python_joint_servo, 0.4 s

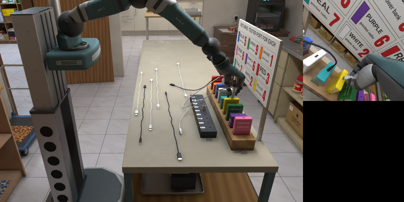R joints 12 64 66 12 -8, 780 -145 159, 1 -9 -100, 99 -10 2, 2, tips 16 35 124, 16 58 125, 7 45 63. Torso joints 800. Base. Camera 415 -1160 639, 0 89 -45, 100 -1 -1
arm.servo_j([0.213, 1.109, 1.150, 0.214, -0.141])
arm.gripper.move(0.002)
arm.move_thumb(0.016, 0.035, 0.124)
arm.move_index(0.016, 0.058, 0.125)
arm.move_middle(0.007, 0.045, 0.063)
torso.move(0.800)
base.move(0.000, 0.000, 0.000)

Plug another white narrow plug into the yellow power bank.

arm.servo_j([0.203, 1.103, 1.160, 0.209, -0.128])
arm.gripper.move(0.000)
arm.move_thumb(0.017, 0.040, 0.123)
arm.move_index(0.017, 0.053, 0.124)
arm.move_middle(0.007, 0.044, 0.064)
